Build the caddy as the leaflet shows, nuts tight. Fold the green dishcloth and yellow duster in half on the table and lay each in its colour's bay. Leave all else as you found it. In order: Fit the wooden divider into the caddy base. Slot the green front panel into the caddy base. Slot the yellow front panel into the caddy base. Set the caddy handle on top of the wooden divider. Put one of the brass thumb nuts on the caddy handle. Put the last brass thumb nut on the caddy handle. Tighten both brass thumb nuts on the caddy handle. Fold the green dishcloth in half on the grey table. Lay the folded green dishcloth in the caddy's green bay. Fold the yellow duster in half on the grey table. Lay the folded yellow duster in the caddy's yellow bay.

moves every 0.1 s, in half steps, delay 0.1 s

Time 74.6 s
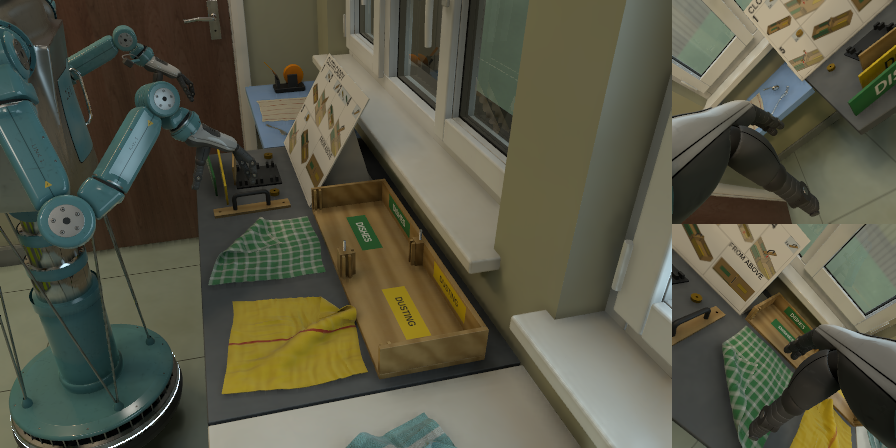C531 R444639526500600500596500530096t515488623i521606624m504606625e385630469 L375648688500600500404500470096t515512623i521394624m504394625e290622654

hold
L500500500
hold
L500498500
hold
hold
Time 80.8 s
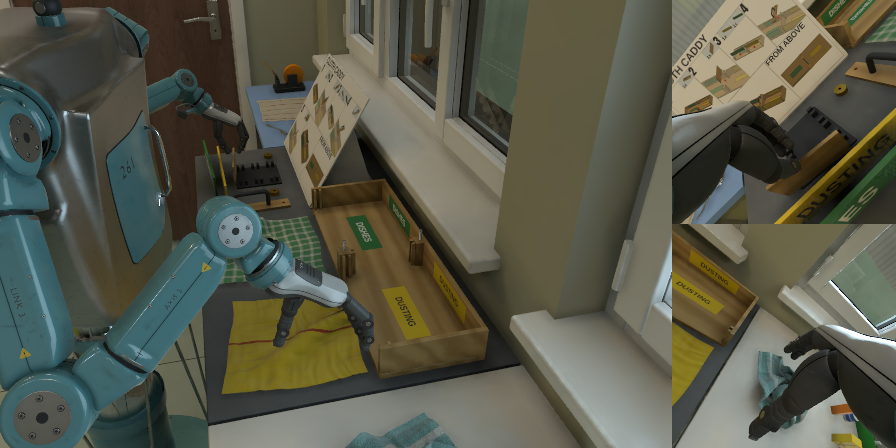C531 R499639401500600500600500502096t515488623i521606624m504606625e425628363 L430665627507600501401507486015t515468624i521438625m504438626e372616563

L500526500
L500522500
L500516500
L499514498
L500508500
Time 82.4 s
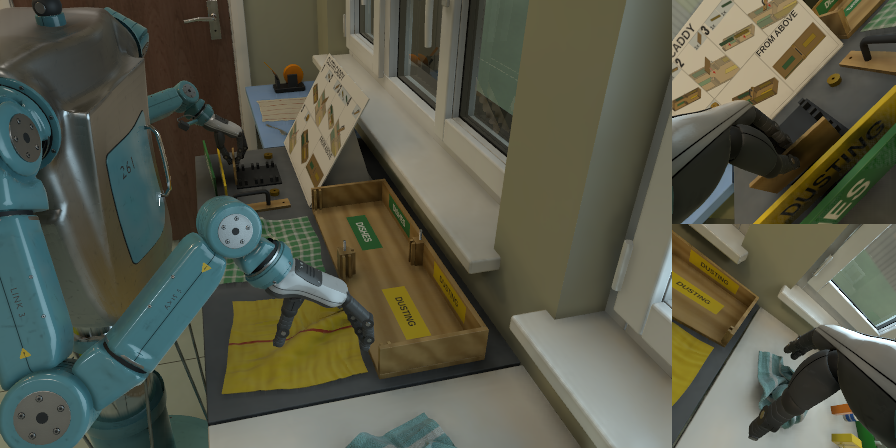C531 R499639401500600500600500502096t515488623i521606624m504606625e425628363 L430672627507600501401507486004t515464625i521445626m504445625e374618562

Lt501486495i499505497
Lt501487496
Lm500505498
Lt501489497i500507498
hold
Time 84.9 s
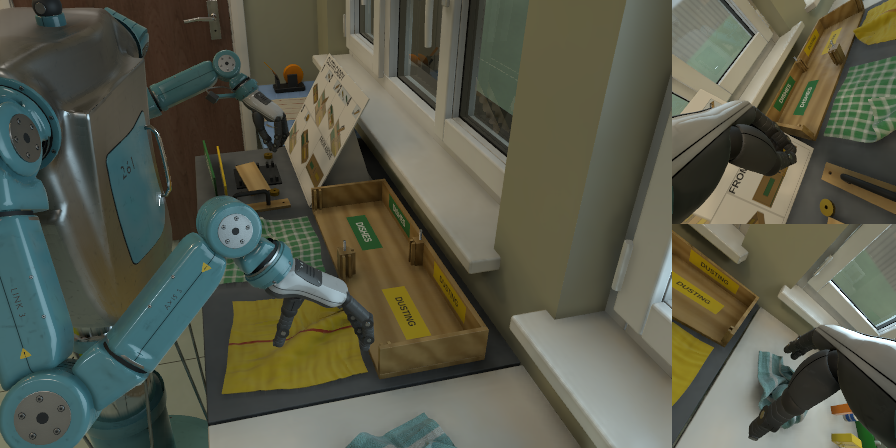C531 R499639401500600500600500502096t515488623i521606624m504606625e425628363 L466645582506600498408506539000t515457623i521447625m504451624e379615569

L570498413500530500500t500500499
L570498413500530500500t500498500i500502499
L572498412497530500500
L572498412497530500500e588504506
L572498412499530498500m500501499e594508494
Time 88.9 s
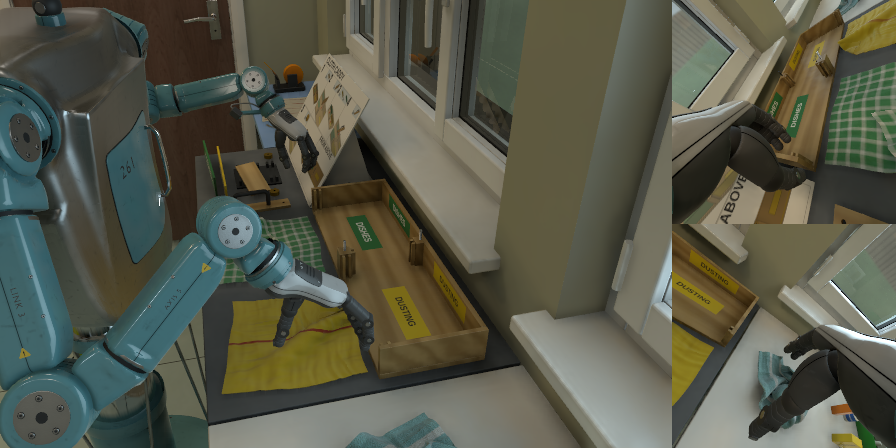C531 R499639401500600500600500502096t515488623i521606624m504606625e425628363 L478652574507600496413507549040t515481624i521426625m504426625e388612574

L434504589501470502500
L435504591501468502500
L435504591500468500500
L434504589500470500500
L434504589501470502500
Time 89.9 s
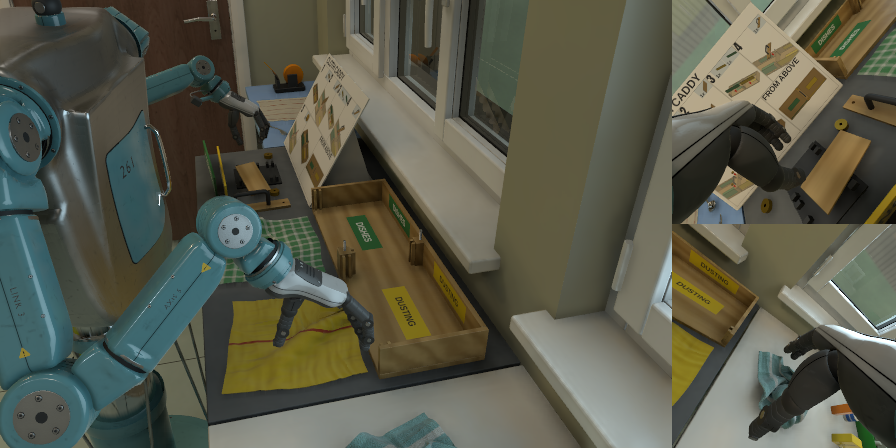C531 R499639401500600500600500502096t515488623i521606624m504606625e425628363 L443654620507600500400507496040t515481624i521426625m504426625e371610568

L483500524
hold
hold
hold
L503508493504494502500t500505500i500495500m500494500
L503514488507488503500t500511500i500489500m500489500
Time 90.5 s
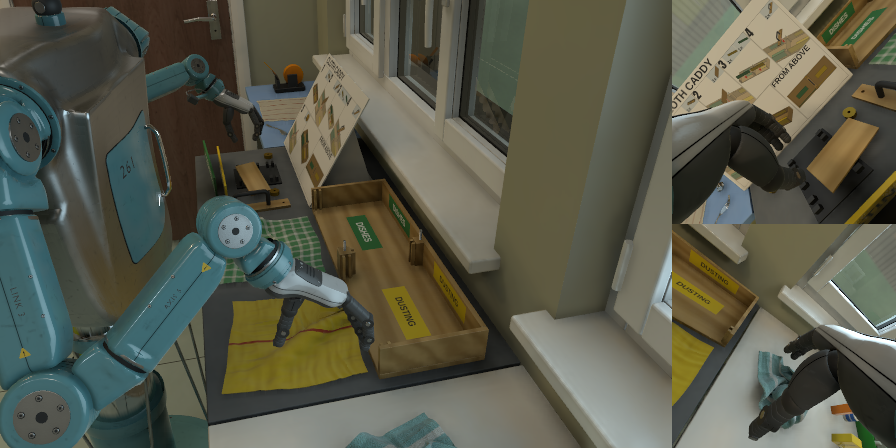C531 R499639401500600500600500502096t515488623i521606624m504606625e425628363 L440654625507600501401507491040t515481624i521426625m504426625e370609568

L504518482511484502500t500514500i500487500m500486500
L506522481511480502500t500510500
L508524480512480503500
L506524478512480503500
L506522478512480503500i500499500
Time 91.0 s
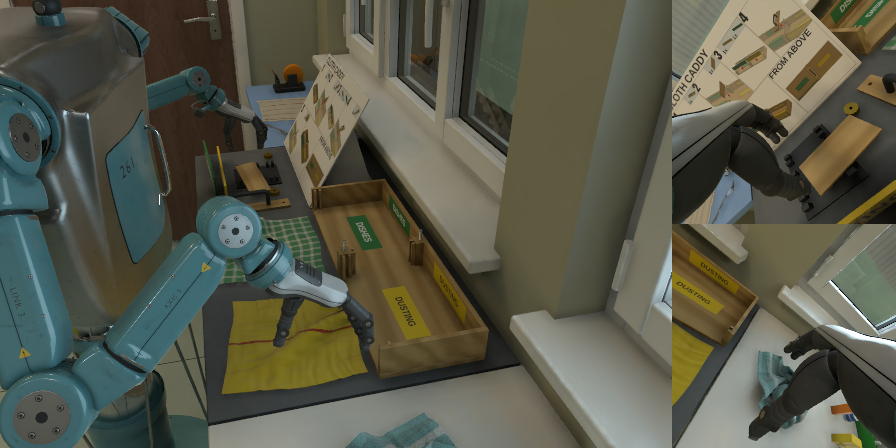C531 R499639401500600500600500502096t515488623i521606624m504606625e425628363 L442660620503599512403506476068t515495624i521412625m504411625e366615559

L508522480512480503500
L507526483511482505500
L506530484511482505500
L500536490508486504500
L498540497504492502500
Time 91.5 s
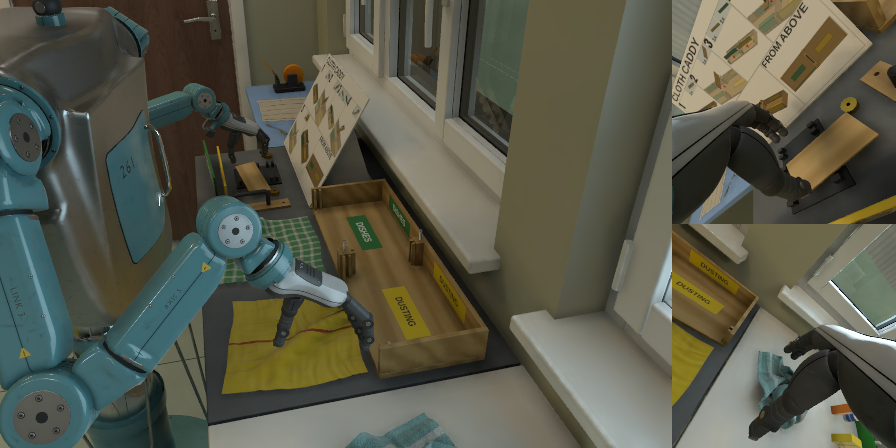C531 R499639401500600500600500502096t515488623i521606624m504606625e425628363 L443666616497598521408506461069t515495624i521411625m504411625e368621551

L496540505
L495538506
L495530506
L498522504
L500512503
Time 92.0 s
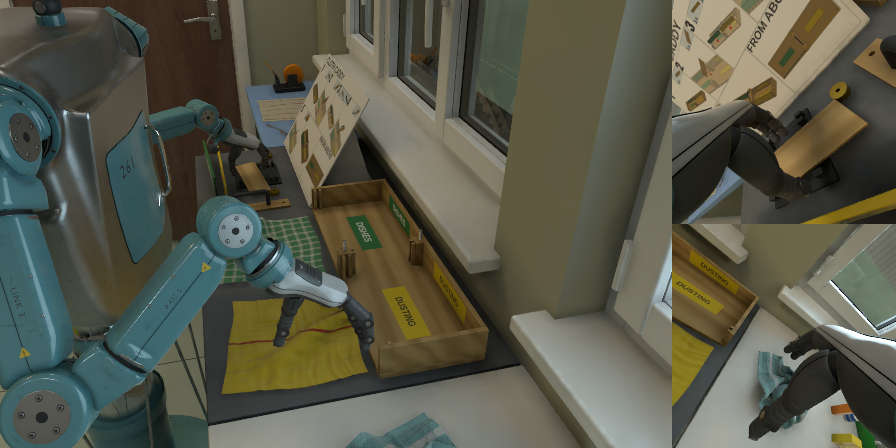C531 R499639401500600500600500502096t515488623i521606624m504606625e425628363 L442676617495597523410506458069t515495624i521411625m504411625e370624549

hold
hold
Lt500497500i500503500m500503500
Lt500495500i500505500m500505500
Lt500495500i500505500
Lt500496500m500501500
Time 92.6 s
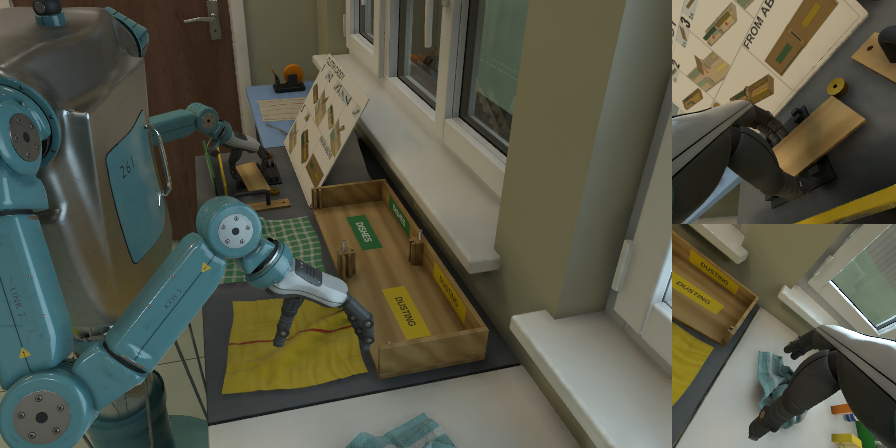C531 R499639401500600500600500502096t515488623i521606624m504606625e425628363 L442677617495597523409506458064t515493624i521414625m504413625e370624549

Lt500499500m500501500
Lt500497500i500503500m500502500
Lt500498500m500503500
Lt500499500i500501500m500501500
Lt500494500i500504500m500502500
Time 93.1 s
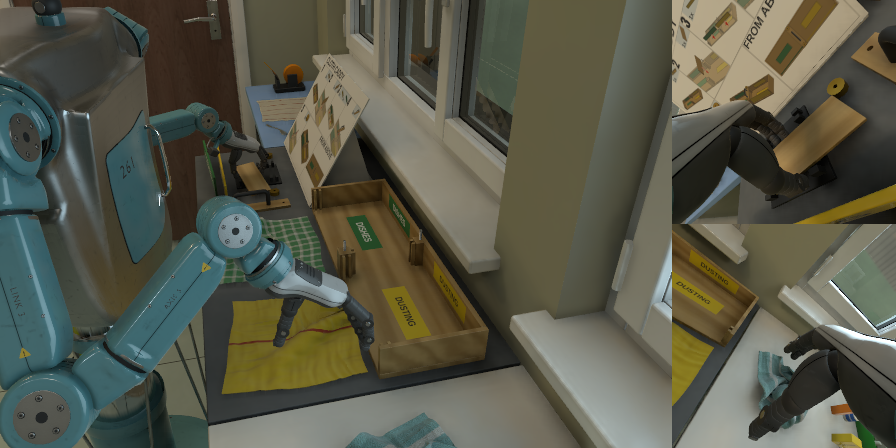C531 R499639401500600500600500502096t515488623i521606624m504606625e425628363 L442677617495597523409506458056t515489624i521418625m504417625e370624549

Lt500489499i500507499m500503499
Lt501487499i500509499m500504499
hold
Lt501486498i499510499m500505499
hold
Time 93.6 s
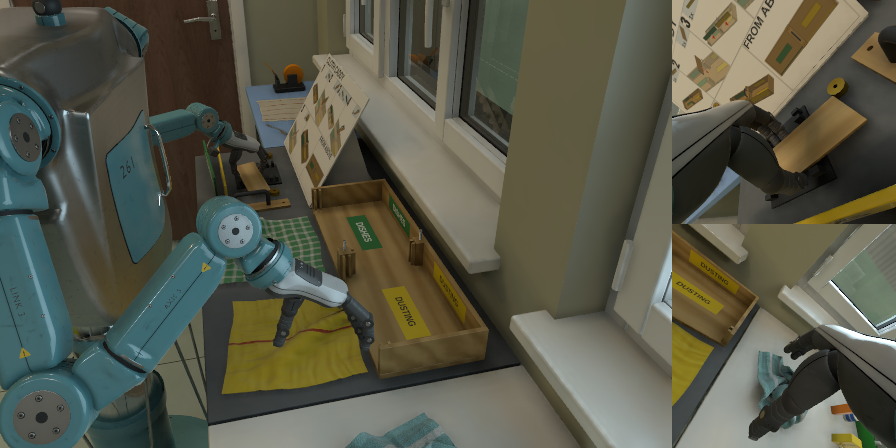C531 R499639401500600500600500502096t515488623i521606624m504606625e425628363 L442677617495597523409506458053t515487624i521419625m504419625e370624549

hold
L500488497
L501476494
L503462490496502498500
L507452485490504497500
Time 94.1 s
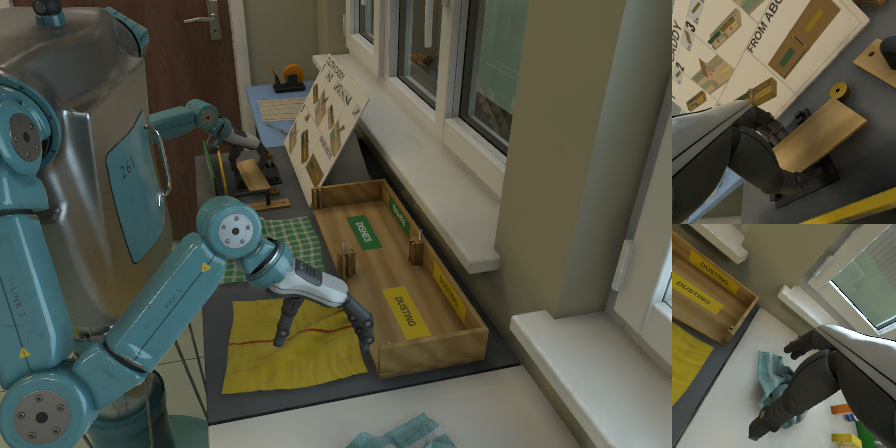C531 R499639401500600500600500502096t515488623i521606624m504606625e425628363 L442674616496597522409506458052t515487624i521419625m504419625e369623549

L510442473487506495500
L515438460483508493500
L522456438484508494500
L528480419488508497500
L531496409490508497500
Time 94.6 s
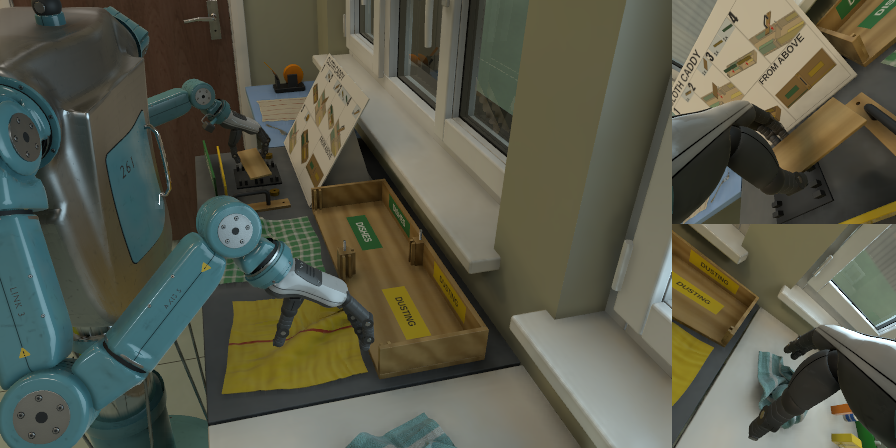C531 R499639401500600500600500502096t515488623i521606624m504606625e425628363 L446661605501599510407505463052t515487624i521419625m504419625e366620551

L532500411493510497500
L534502410493510497500
L535504411493508497500e510524463
L540508415493508497500
L546512420494508499500
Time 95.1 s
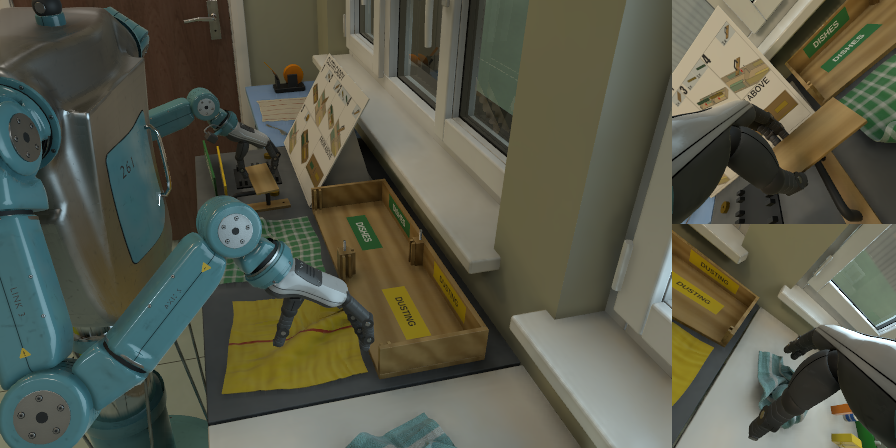C531 R499639401500600500600500502096t515488623i521606624m504606625e425628363 L455661581504600504405505470052t515487624i521419625m504419625e366624542

L554516427497508500500
L555520433499506498500e529516499
L557524439499506498500e533516501
L558526446e541520493
L550520457499504498500e541520488
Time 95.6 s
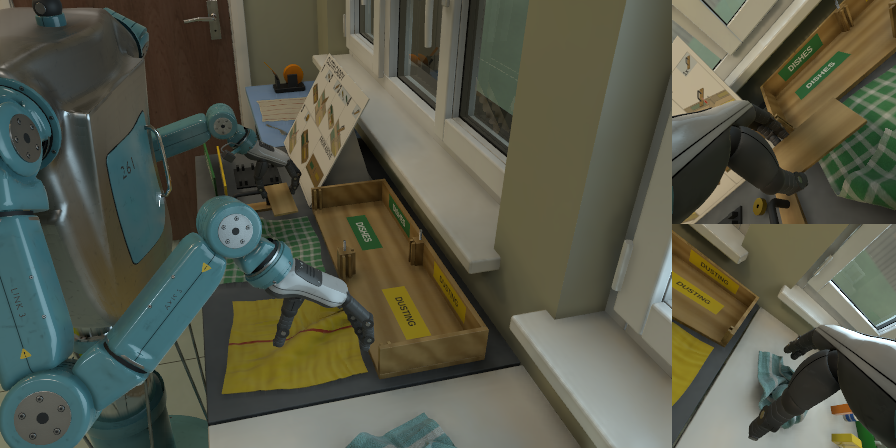C531 R499639401500600500600500502096t515488623i521606624m504606625e425628363 L470666563505600502403505476052t515487624i521419625m504419625e374630539

L534514468e527510500
L517508483500502500500
hold
hold
hold
B497500500
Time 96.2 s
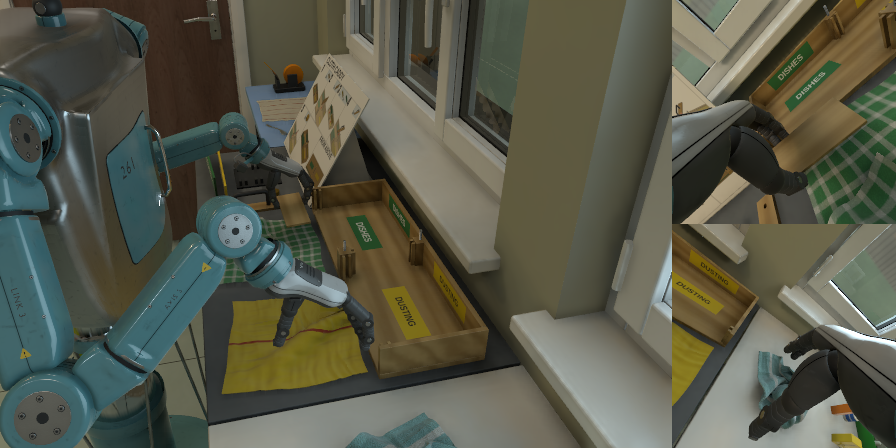C531 R499639401500600500600500502096t515488623i521606624m504606625e425628363 L476669557505600502403505477052t515487624i521419625m504419625e380633538

B487498500
B474494500
B461491500
B452490500
B445489500
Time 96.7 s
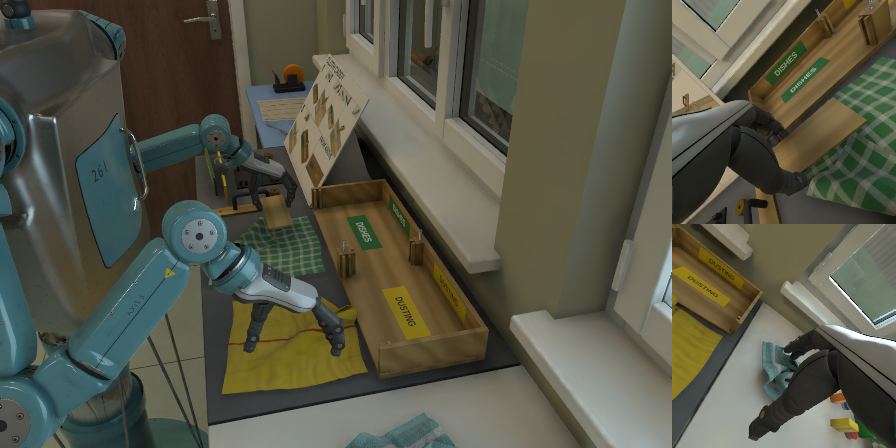C531 R483639397500600500600500502096t515488623i521606624m504606625e409628359 L460669553505600502403505477052t515487624i521419625m504419625e364633534

B441488500
B441487500
B445488500
B452490500
B461492500
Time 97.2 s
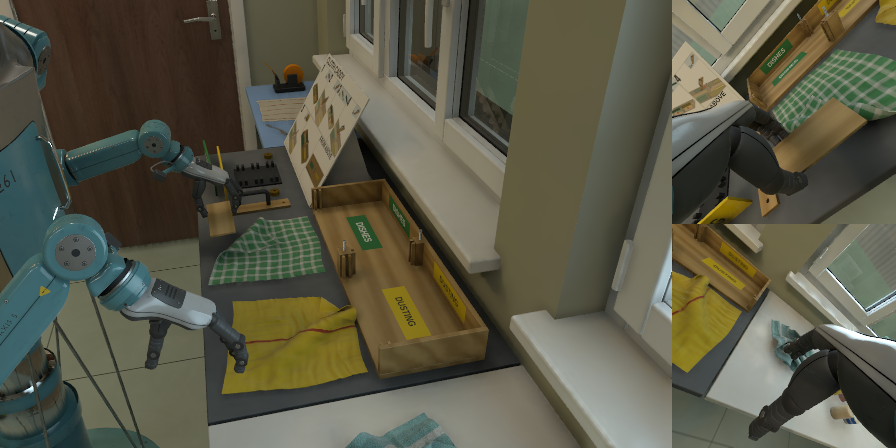C531 R455639390500600500600500502096t515488623i521606624m504606625e384628353 L431669547505600502403506477052t515487624i521419625m504419625e338633528

B472494500
B485497500
L504502502498500501500
hold
hold
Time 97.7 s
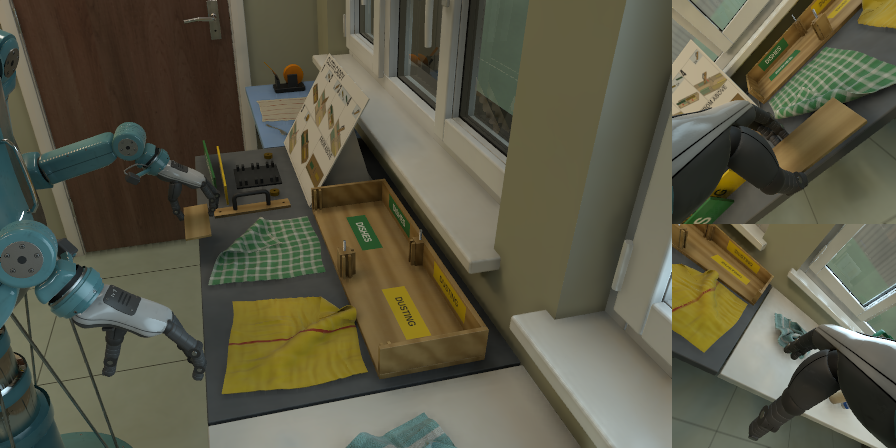C531 R444639388500600500600500502096t515488623i521606624m504606625e370628350 L421669545505600501403505477052t515487624i521419625m504419625e325633525

L499498498
hold
hold
Lt500487498i500510499m501504500
hold
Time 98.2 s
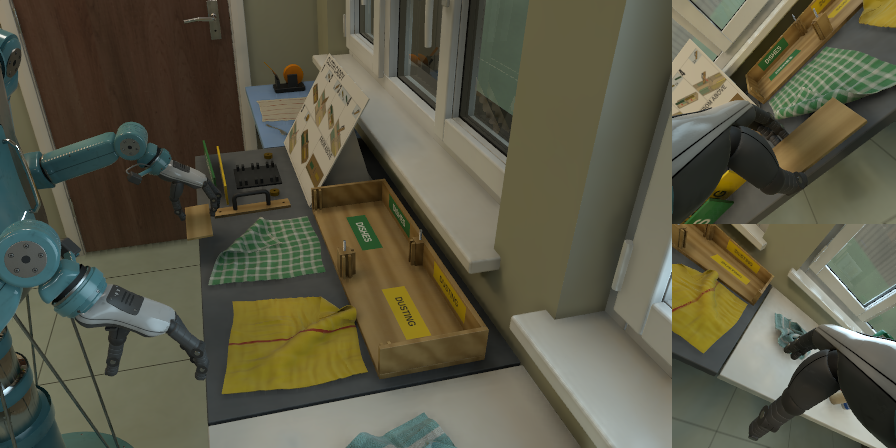C531 R445639388500600500600500502096t515488623i521606624m504606625e371628350 L422669545505600501403505477052t515487624i521419625m504419625e326633526

hold
hold
L501516502499500498500
L501534502499500496500
L503544500498502494500
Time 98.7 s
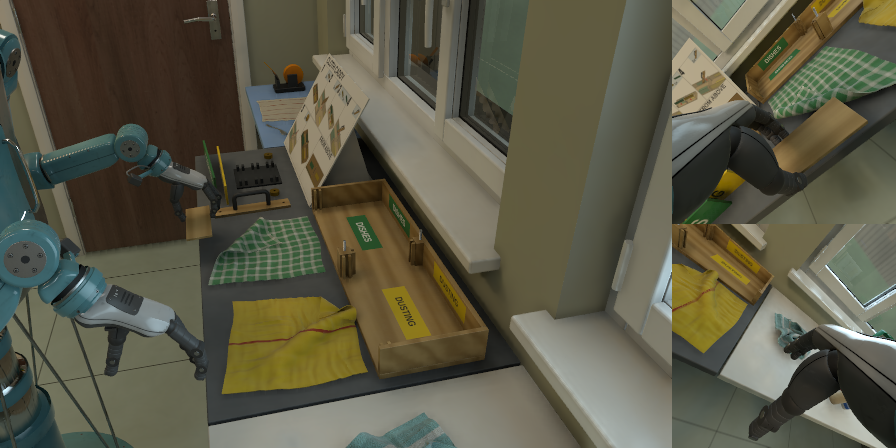C531 R445639388500600500600500502096t515488623i521606624m504606625e371628350 L422671545506600501403506477052t514487624i521420625m504419625e325633525

L503546500498502494500
L501542502498502494500
L501534502
L501524502
L502518499499500498500t501490500i500507500m500503500e497498507
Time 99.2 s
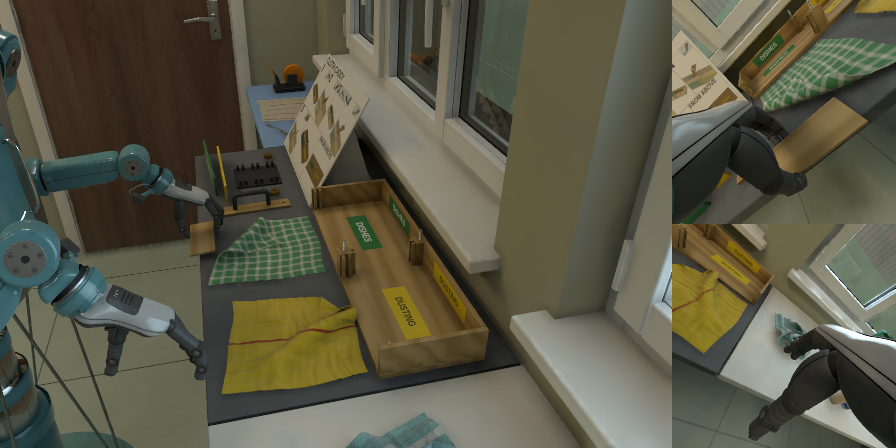C531 R445639388500600500600500502096t515488623i521606624m504606625e371628350 L422682545510600500403510479052t514487624i521420625m504419625e324633524

L500510500t500497500i500502500m500501500e497496510
Lt500501500i500499500m500499500e498498504
Lt500501500m500498500
Lt500501500i500498500m500498500
Lt500502500i500497500m500497500
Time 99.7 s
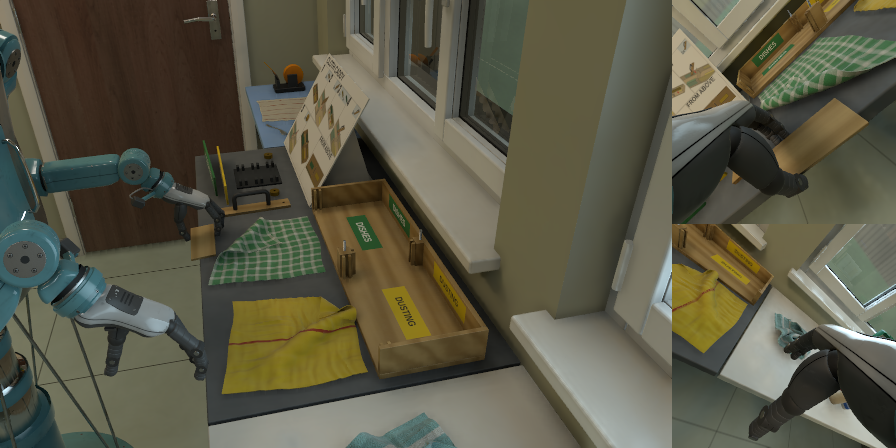C531 R445639388500600500600500502096t515488623i521606624m504606625e371628350 L422683545511599499403510479056t514489624i521418625m504418625e324632525

Lt500502500m500496500
Lm500496501
Lt500502500i500498500m500495501
Lt500504500i500496500m500492500
Lt501504500
Lm500494500
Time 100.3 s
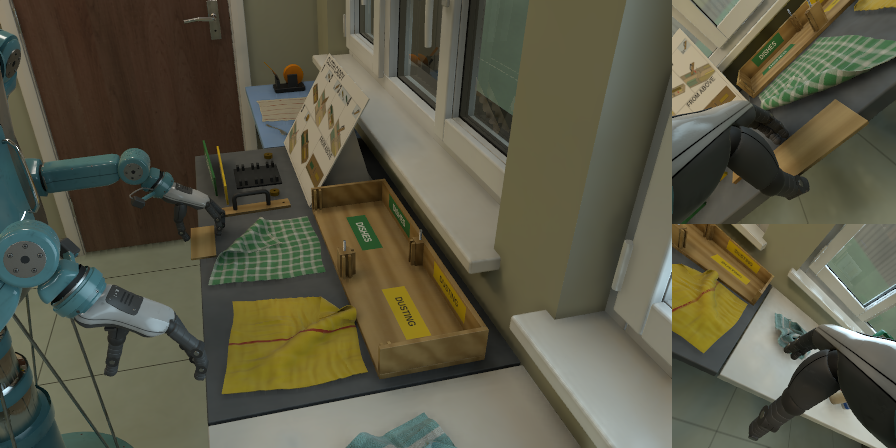C531 R445639388500600500600500502096t515488623i521606624m504606625e371628350 L422683545511599499403510478064t514492624i521414625m504413626e324632525

Lm500499500
Lm500503500
Lm500504500
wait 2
L500498497505498494500m500502500
L499496496511498485500t500499500e478494486
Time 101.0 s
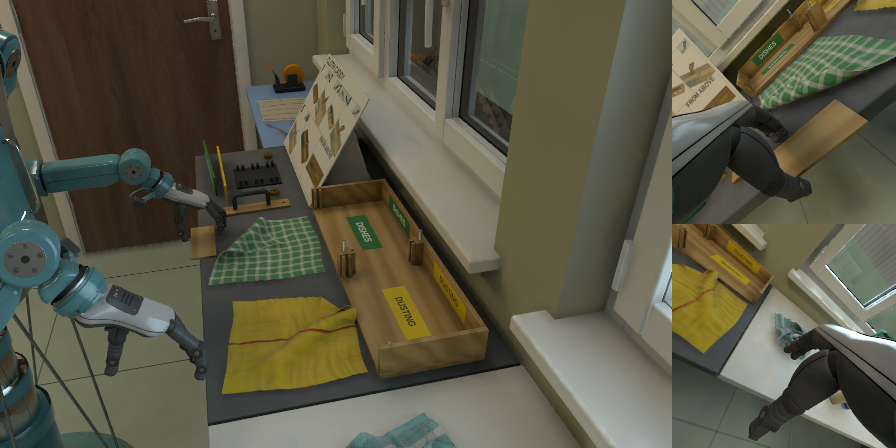C531 R445639388500600500600500502096t515488623i521606624m504606625e371628350 L422684545511599499403510478069t515495624i521412625m504411625e324632525

L495494493511498475500e462484495
L490494493509500469500t500497500i500502500m500502500e453480497
L486498488507500465500t500495500i500504500e456482483
L486500483507500465500t500497500i500503500m500502500
L486502483507500465500m500501500
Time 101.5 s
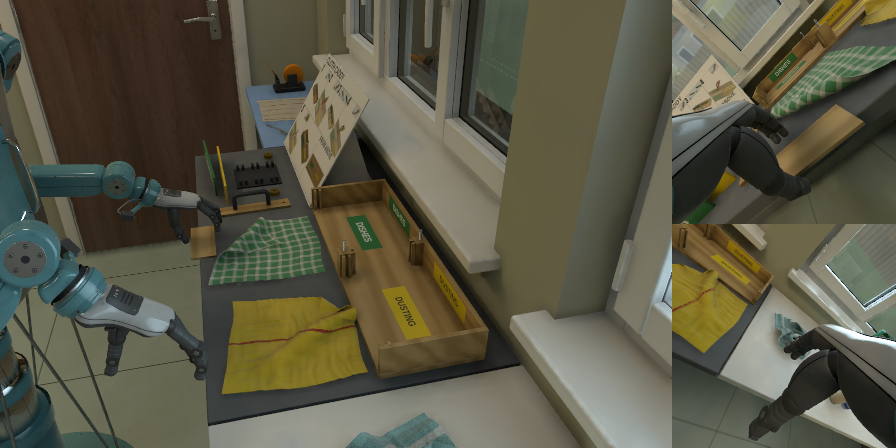C531 R445639388500600500600500502096t515488623i521606624m504606625e371628350 L422682543533594508408534479064t515492624i521414625m504413625e315629522

L486504483507500465500t500495500i500504500m500503500
L484506482507500465500t500498500i500503500
L484506482509500464500t500495500i500505500m500507500
L486508483509500464500t500496500i500505500m500505500
L488510487507500465500t500493500i500505500m500507500
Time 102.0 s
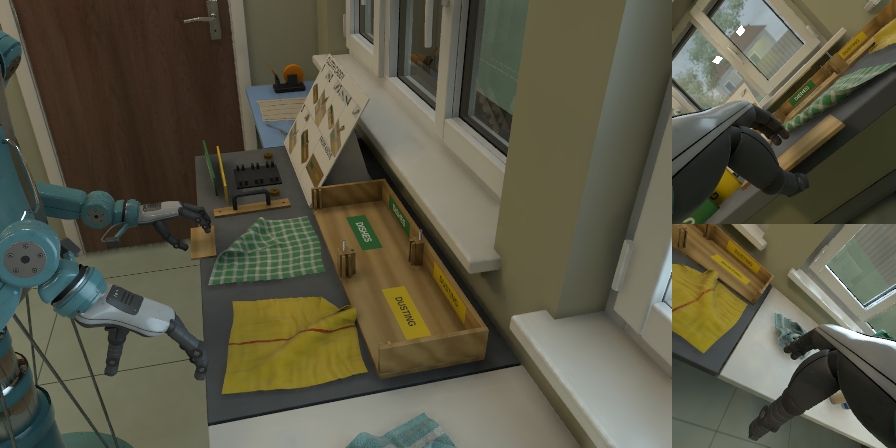C531 R445639388500600500600500502096t515488623i521606624m504606625e371628350 L419683539560579514423562482055t515488624i521418625m504417625e309627516

L491510487507500465500t500496500i500505500m500505500
L490510490507500465500t500496500i500505500m500505500
L493508493507500465500t500497500i500505500m500505500
L492506496507500468500t499496500i500505500m500505500
L496502498505500479500t499496500
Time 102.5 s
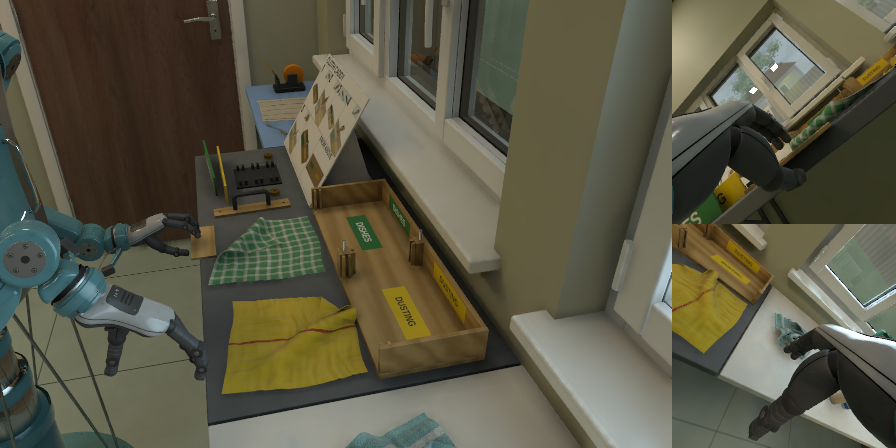C531 R445639388500600500600500502096t515488623i521606624m504606625e371628350 L416684536583552519449585488039t516481624i521427625m505427625e316631514

L499500498t500499500i500501500m500501500
Lt500495499i500503499m500502499
Lt500499500i500501500m499500500
Lt500497500i500502500m500501500
L504500502t500500501i500500501
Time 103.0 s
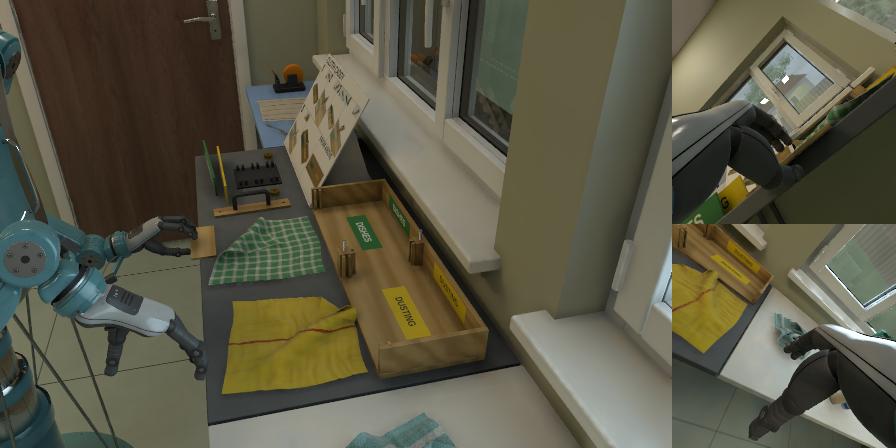C531 R445639388500600500600500502096t515488623i521606624m504606625e371628350 L416684536586547520454588489031t515477624i521431625m504430625e318632514

L510500503t500498500i500501500m500501500
L513502505t500499500i500499500
L515502504t500499500
L512500503t500495500i500504500m500505500
L508500501
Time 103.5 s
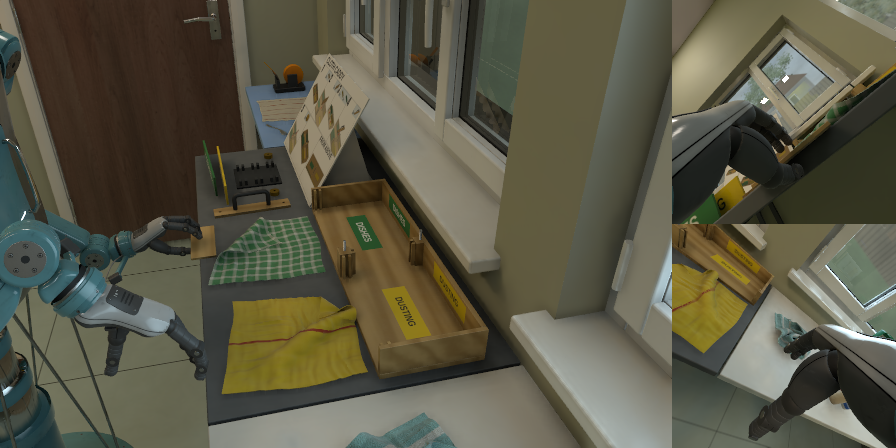C531 R445639388500600500600500502096t515488623i521606624m504606625e371628350 L419685536586547520455588489029t515475624i521430625m504431625e319633515

hold
Lt500497500m500501500
Lt500499500i500502500m500502500
Lt500496500i500504500m500504500
Lt499500500i499500500m499500500
Lt500495499i500502500m500501500
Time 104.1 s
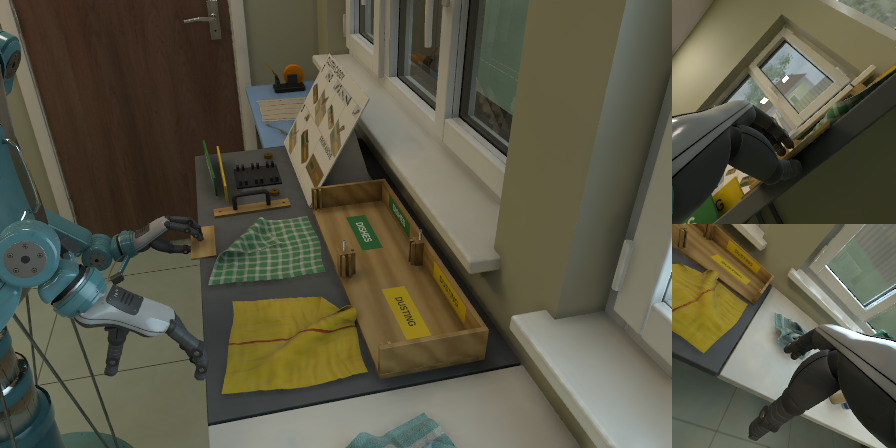C531 R445639388500600500600500502096t515488623i521606624m504606625e371628350 L420685537586547520454588489016t515468624i521437625m504438625e320633515

Lt500498500i500502500m500502500
Li500502500m500501500
Lt500495499i500504499m500502499
Lt500499500i500501500m500501500
Lt500499500i500502500m500502500
Lt500498501i500503501m500504501
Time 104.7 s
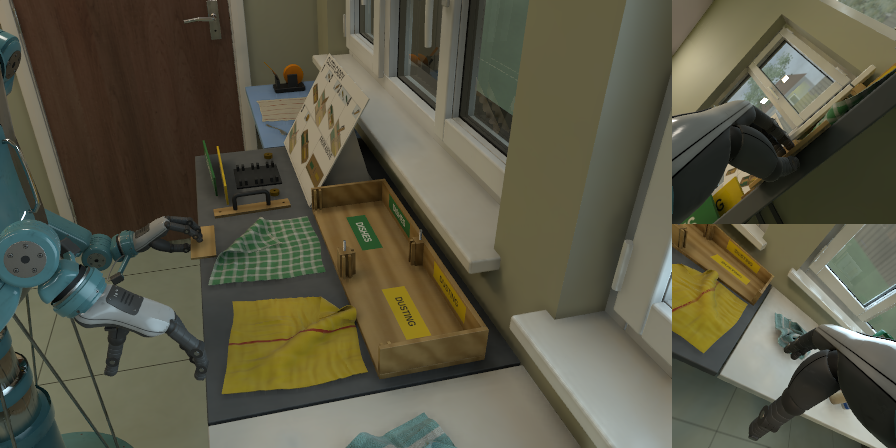C531 R445639388500600500600500502096t515488623i521606624m504606625e371628350 L420685537586547520454588489009t515464624i521441625m504439625e320633515

Lt500497500i500504500m500504500
Lt500496500i500505500m500505500
Lt500497499i500502499m500501499
Lt500493498i500504499m500502499
Lt501489496i500506497m500503498
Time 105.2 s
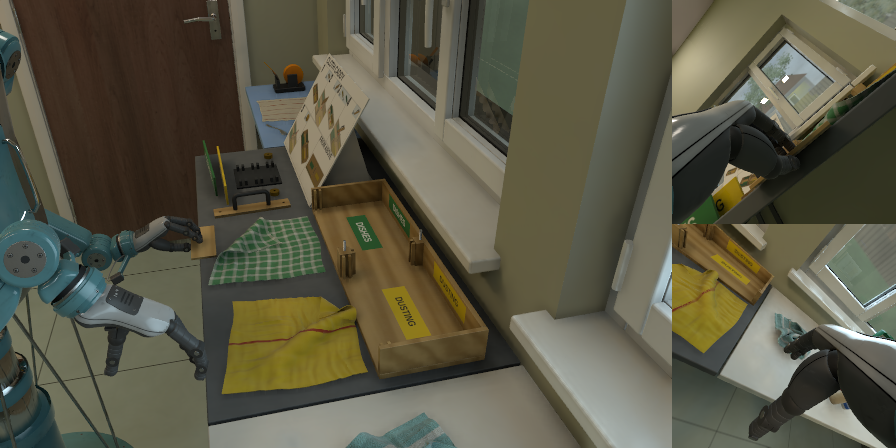C531 R445639388500600500600500502096t515488623i521606624m504606625e371628350 L420685537586547520455588489006t515464625i521443626m504443626e320633515

Lt501489496i499507497
hold
Lt501491497
L501502502i500507498m501504498
hold
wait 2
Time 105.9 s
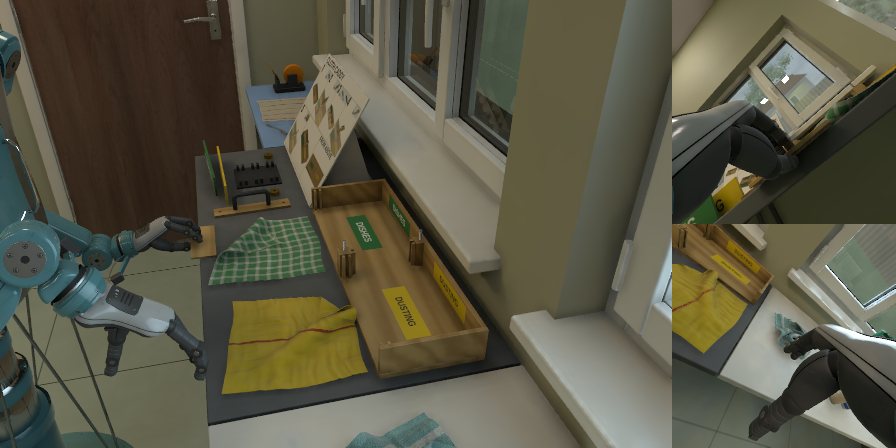C531 R445639388500600500600500502096t515488623i521606624m504606625e371628350 L420685537586547520455589489004t516462624i521443625m504442625e320633515

L502490499499500506500
L502478499499500508500
L503474500497500510500
L501476502497500510500
L503478500498500511500
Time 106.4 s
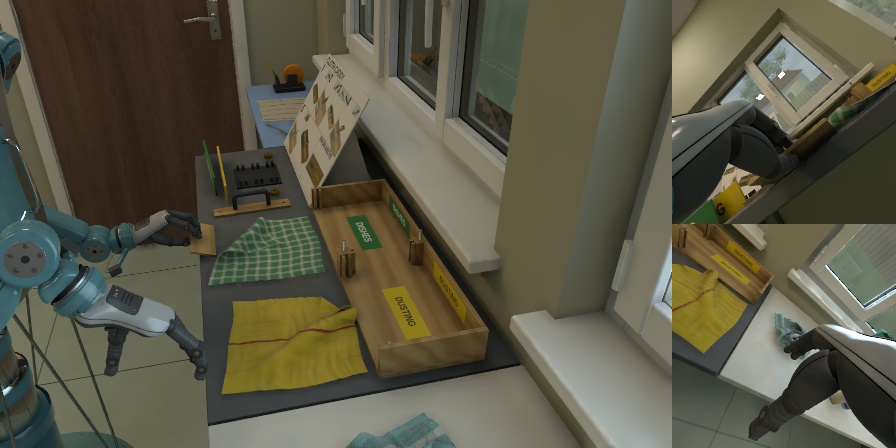C531 R445639388500600500600500502096t515488623i521606624m504606625e371628350 L420681537583552519450586488002t516461624i521444625m504443625e316631515

L502482499498500511500
L503480500498500514500
L506478501496500518500
L506476501494500522500
L506476501495502523500
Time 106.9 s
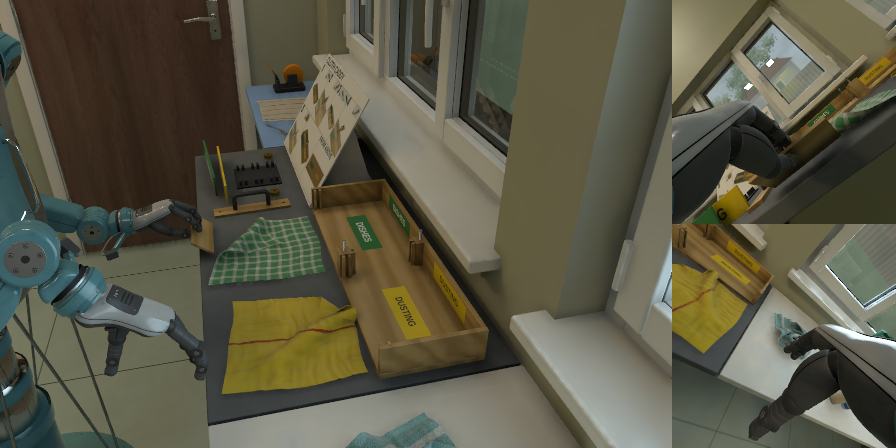C531 R445639388500600500600500502096t515488623i521606624m504606625e371628350 L421676537575564517438577486002t516461623i521444625m504443625e310628514

L508478501496502522500
L510478500496502522500
L512478499495502523500
L512478499495504523500
L516478498494508526500
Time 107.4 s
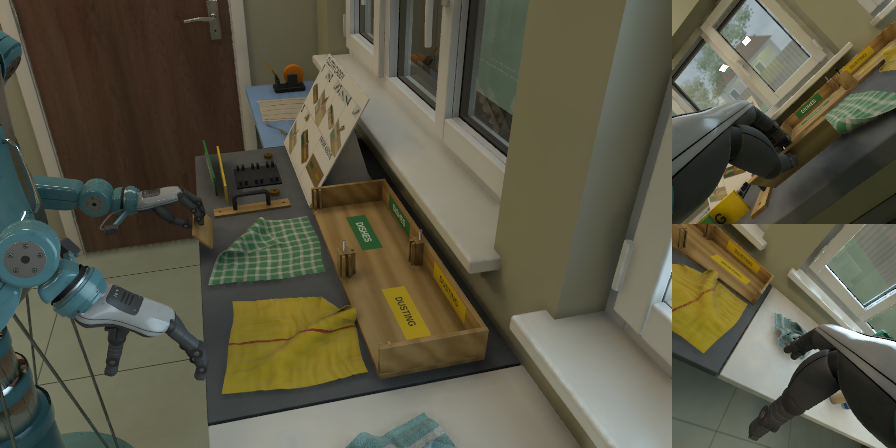C531 R445639388500600500600500502096t515488623i521606624m504606625e371628350 L423671537560579513423561484002t516461623i521444625m504443625e308626514

L519476496494508529500
L522474496495510531500
L523474494497512530500
L526476491497514527500
L528478487499518526500
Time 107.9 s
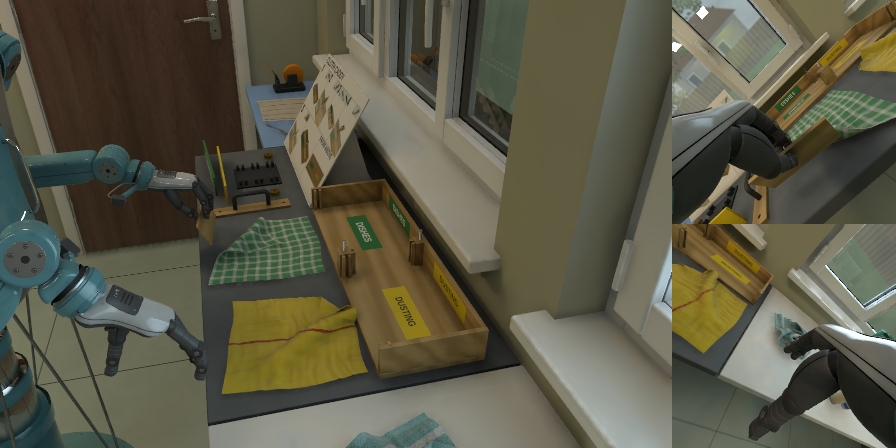C531 R445639388500600500600500502096t515488623i521606624m504606625e371628350 L427665535539592505408539489002t516461623i521444625m504443625e313628523

L531478485499522523500
L532480482500526520500
L534484478500530517500
L537484476500534514500
L537486473500538510500
